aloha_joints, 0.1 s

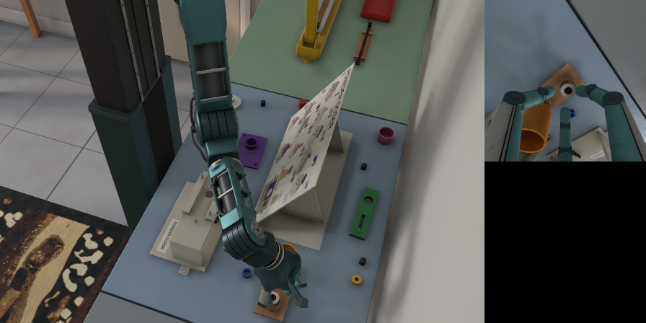R joints 57 16 73 39 -81 100, 357 -304 77, 0 0 -100, -95 -33 0, 39, tips 0 -28 152, 24 14 153, -24 14 153. Torso joints 786. Base. Camera 452 -787 1159, -21 58 -78, 94 34 0
[1.001, 0.280, 1.281, 0.687, -1.413, 1.749, 0.27, 0.000, -0.028, 0.152, 0.024, 0.014, 0.153, -0.024, 0.014, 0.153, 0.786, 0.000, 0.000, 0.000]

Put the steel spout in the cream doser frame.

[1.002, 0.284, 1.268, 0.685, -1.406, 1.748, 0.27, 0.000, -0.028, 0.152, 0.024, 0.015, 0.153, -0.024, 0.015, 0.153, 0.786, 0.000, 0.000, 0.000]
